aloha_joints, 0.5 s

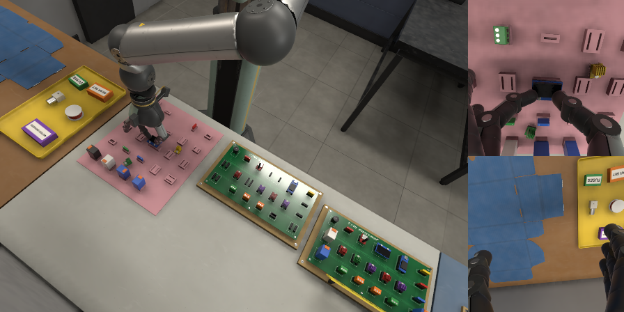R joints -33 137 23 90 -69 37 30, 536 -449 333, 0 0 -100, 0 100 0, 126, tips 0 -75 145, 23 74 147, 0 74 147, -23 74 147. L joints 88 20 -112 97 -70 -5 80, 484 88 48, 0 5 -100, -5 100 5, 16, tips 0 16 145, 23 -85 142, 0 -18 146, -23 -83 143. Torso joints 778. Base. Camera 795 484 728, -51 -21 -84, -56 82 13
[1.542, 0.344, -1.953, 1.701, -1.227, -0.090, 1.397, 0.13, 0.000, 0.016, 0.145, 0.023, -0.085, 0.142, 0.000, -0.018, 0.146, -0.023, -0.083, 0.143, -0.583, 2.386, 0.399, 1.572, -1.200, 0.653, 0.532, 1.00, 0.000, -0.075, 0.145, 0.023, 0.074, 0.147, 0.000, 0.074, 0.147, -0.023, 0.074, 0.147, 0.778, 0.000, 0.000, 0.000]

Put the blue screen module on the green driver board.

[1.694, 0.531, -2.004, 1.954, -1.217, -0.071, 0.855, 0.01, 0.000, -0.006, 0.134, 0.023, -0.079, 0.145, 0.000, 0.014, 0.130, -0.023, -0.079, 0.144, -0.585, 2.384, 0.400, 1.576, -1.198, 0.648, 0.536, 1.00, 0.000, -0.075, 0.145, 0.023, 0.074, 0.147, 0.000, 0.074, 0.147, -0.023, 0.074, 0.147, 0.780, 0.000, 0.000, 0.000]
